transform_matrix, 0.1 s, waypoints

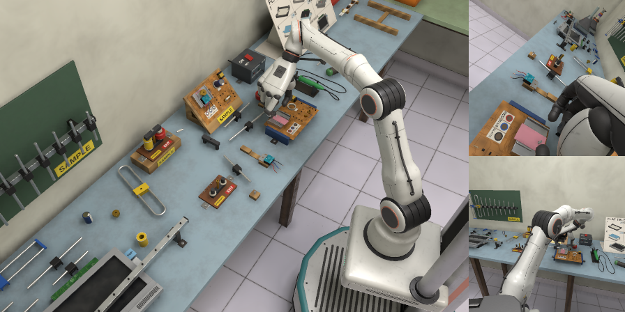R 532 -309 85, -2 2 -100, 37 93 1, 27, tips 24 32 154, 24 100 156, 9 61 105, -14 57 94, -30 55 84. Base. Camera 352 851 1257, 18 -60 -78, -96 -29 1
matrix: -0.928 0.372 -0.016 0.532 0.372 0.928 0.018 -0.309 0.021 0.011 -1.000 0.085; gripper: 0.027; thumb: 0.024 0.032 0.154; index: 0.024 0.100 0.156; middle: 0.009 0.061 0.105; ring: -0.014 0.057 0.094; little: -0.030 0.055 0.084
base: 0.000 0.000 0.000

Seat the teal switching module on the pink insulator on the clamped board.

matrix: -0.912 0.404 -0.074 0.525 0.404 0.915 0.012 -0.301 0.073 -0.019 -0.997 0.090; gripper: 0.028; thumb: 0.023 0.032 0.155; index: 0.023 0.100 0.156; middle: 0.009 0.061 0.106
